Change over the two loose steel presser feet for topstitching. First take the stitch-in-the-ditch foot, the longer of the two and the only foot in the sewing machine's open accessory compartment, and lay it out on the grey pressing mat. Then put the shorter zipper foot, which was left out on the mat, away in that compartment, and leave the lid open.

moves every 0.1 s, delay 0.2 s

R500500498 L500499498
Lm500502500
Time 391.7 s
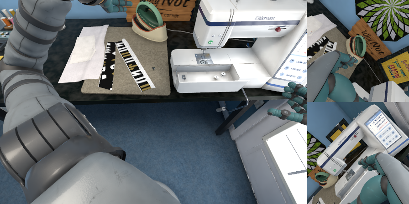C556 R580570300435519573575502566096t515488623i521606624m504606625r487607622l472604602e565608209 L493535361581532549557471423096t515512623i521394624m504394625r487393622l472396602e422560312

Li498500500m500519499r500511501l500502501
R500499499 Li496500500m500544485r500542494l502524507
Li495500500m501555462r502563467l506554496
Lm502541456r503551448l507561468
Li498500500m502518469l505539455
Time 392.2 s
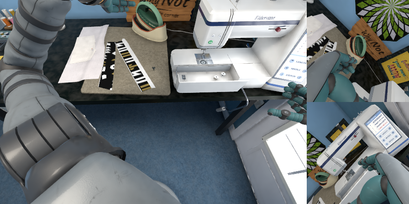C556 R580570300435519573575502566096t515488623i521606624m504606625r487607622l472604602e565608209 L493535361581532549557471423086t515512623i518395624m504428617r487423620l473411608e422560312

Lm501504487l501511465
Lm500501494l500500486
Lm500500496r500499495l501500495
R500502498 L500502499m500500497l501499496
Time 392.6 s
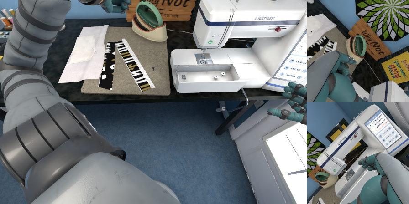C556 R580570300435519573575502566096t515488623i521606624m504606625r487607622l472604602e565608209 L493535361581532549557471423072t515512623i516395624m506456578r490461571l478462564e422560312

R500509498e500509501 L500509499r500500498l501500498e500509500
R500517499e500518501 L500517498r500500499l500499499e500517500
R500523499e499522500 L500522498e500522500
R500524499e498522499 L500524498e500524499
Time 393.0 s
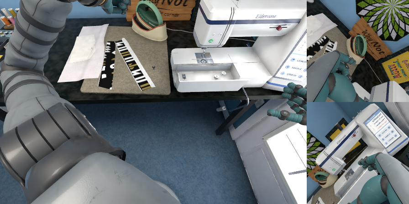C556 R580570300435519573575502566096t515488623i521606624m504606625r487607622l472604602e565607209 L493536361581532549557471423072t515512623i515395624m506456575r490460567l479462560e422559312

R500524498e499521499 L500524498e500524499
R500520498e500520500 L500520498e500520500
R500519499e501519501 L500518498e500518500
R500517499e502519502 L500516498e500517501
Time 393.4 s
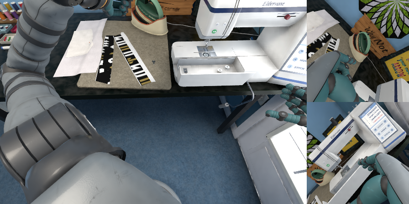C556 R580572300435519573575502566096t515488623i521606624m504606625r487607622l472604602e564607208 L493537361581532549557471423072t515512623i515395624m506456575r490460566l479461560e422561312

R500512499e504517504 L500511499e500511502
L500504499
R500500498
hold
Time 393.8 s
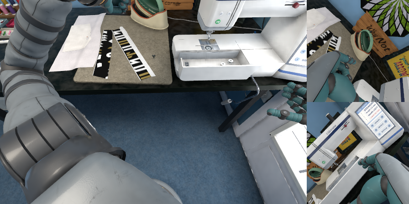C556 R580570300435519573575502566096t515488623i521606624m504606625r487607622l472604602e565607209 L493535361581532549557471423072t515512623i515394624m506456575r490460566l479461560e422560312

hold
hold
hold
L501501499501501502500
L503503499503503506500
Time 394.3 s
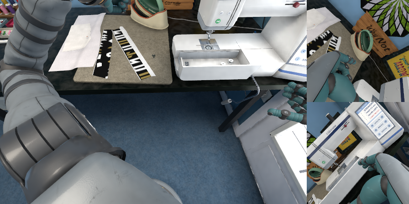C556 R580570300435519573575502566096t515488623i521606624m504606625r487607622l472604602e565608209 L493535361581532549557471423072t515512623i515394624m506456575r490460566l479461560e422560312

L506505499504506511500e502501502
L509507500506508516500e505504505
L510509501509510520500e507504505
L512511500510512524500e506504505
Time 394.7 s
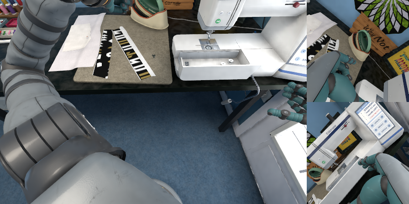C556 R580570300435519573575502566096t515488623i521606624m504606625r487607622l472604602e565608209 L495537361580538546556479420072t515512623i515394624m506456575r490460566l479461560e423560313

L514512500511514526500e508504506
L515512500513515528500e508504506
L515512499514515530500e509503507
L514510499514515529500e510502507
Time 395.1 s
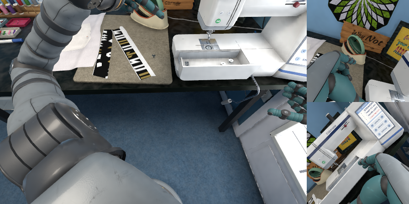C556 R580570300435519573575502566096t515488623i521606624m504606625r487607622l472604602e565608209 L500543362569561539539514409072t515512623i515394624m506456575r490460566l479461560e426562315

L513509499513514527500e510502507
L511508499512512524500e509501506
L509506498511510521500e508501505
L507504498509508516500e507501504
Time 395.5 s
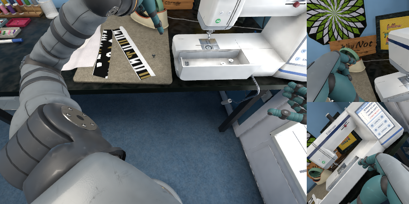C556 R580570300435519573575502566096t515488623i521606624m504606625r487607622l472604602e565608209 L506548362547578540506543410072t515512623i515394624m506456575r490460566l479461560e430562318

L505502498506505510500e505500503
L502501499503502505500
hold
hold
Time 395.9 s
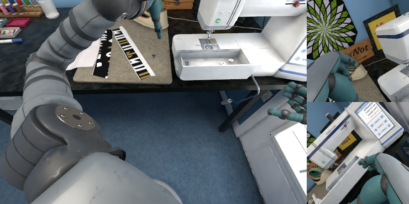C556 R580570300435519573575502566096t515488623i521606624m504606625r487607622l472604602e565608209 L508550363534582546487552416072t515512623i515394624m506456575r490460566l479461560e432563320

hold
hold
L500499497
hold
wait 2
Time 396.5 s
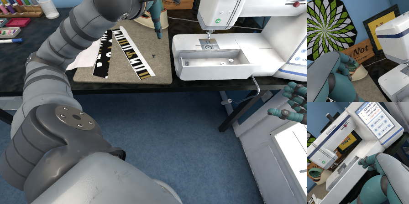C556 R580570300435519573575502566096t515488623i521606624m504606625r487607622l472604602e565608209 L508550362534582546487552416072t515512623i515394624m506456575r490460566l479461560e432562320

L501502499501505503500t500495501i500504501
L504506500502511507500t500490501i500510501
L506509501504516511500t500488501i500512501
L508511502506520514500t500489500i500513496
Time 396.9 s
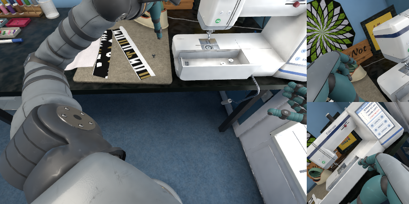C556 R580570300435519573575502566096t515488623i521606624m504606625r487607622l472604602e565608209 L508551362534583545480553417067t515509624i515397625m506456575r490460566l479461560e432562320

L509513503506522515500t500489494i500513488
L509513503505522515500t500488487i500507493
L509513502506522515500t500496493i500504492
L509513502506523515500t500498494
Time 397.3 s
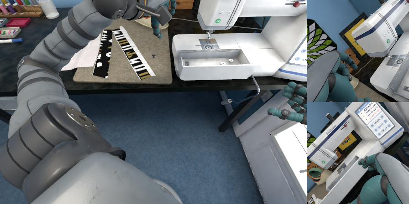C556 R580570300435519573575502566096t515488623i521606624m504606625r487607622l472604602e565608209 L512557364529586541446550433042t515493622i516417617m506456575r490460566l479461560e429563317

L509514502506523515500t500498498i500502498l500500499
L509513503506523515500t500493497i500505500m500500498r500500498l500500498e508498507
L509513503506523515500t500499500i500501500m500500499r500500499l500500499e520510512
L510514502506523515500t500496500i500504498m500500498r500500499l500500499
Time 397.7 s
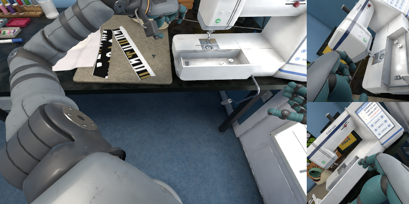C556 R580570300435519573575502566096t515488623i521606624m504606625r487607622l472604602e565608209 L516562365523589540420541457036t516489614i516419613m506456575r490460566l479461560e427558317

L511515502506523515500t500494500i501507498m500500497r500500497l500500497
L511516503505523515500t500492499i501508498l501500497
L512519504503524514500t500504498i499495500m500500502r500500502l500500502
L512523505502524514500r500500502l500500502
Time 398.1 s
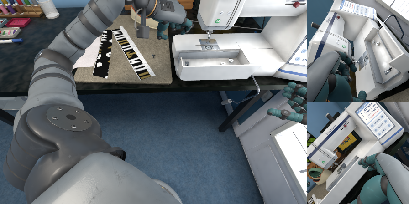C556 R580570300435519573575502566096t515488623i521606624m504606625r487607622l472604602e565608209 L520570367516590541402520496026t515482613i516426612m506456571r490460563l479461557e436562322

L512525506499521511500r500500502
L512525507496517508500r500500501l500500501
L510521505496511505500
L506514503496506502500
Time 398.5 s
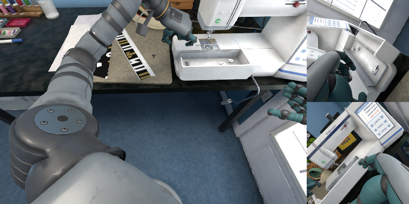C556 R580570300435519573575502566096t515488623i521606624m504606625r487607622l472604602e565608209 L526581370512593535404502529034t515487611i515419612m506456574r490460565l478461559e450565327

L502506501498503501500
hold
hold
hold
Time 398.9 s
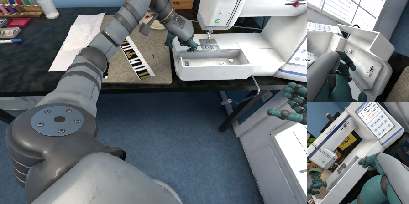C556 R580570300435519573575502566096t515488623i521606624m504606625r487607622l472604602e565608208 L528586371512595530407500538035t515487611i515419612m506456574r490460566l478461559e458566329

hold
L507505497499498500500
L515511496498497500500
L523518494497496501500
L529523492497495501500
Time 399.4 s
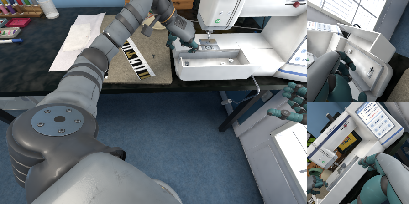C556 R580570300435519573575502566096t515488623i521606624m504606625r487607622l472604602e565608209 L529587371512595529407500536035t515487611i515419612m506456574r490460566l478461559e458567329

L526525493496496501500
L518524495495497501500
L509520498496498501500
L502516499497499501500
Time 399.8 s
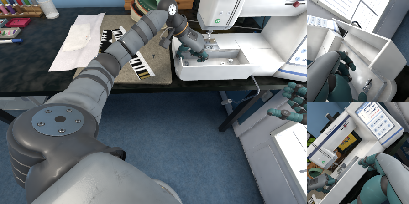C556 R580570300435519573575502566096t515488623i521606624m504606625r487607622l472604602e565608209 L541598369508597524405500530035t515487611i515419612m506456574r490460566l478461559e466570328

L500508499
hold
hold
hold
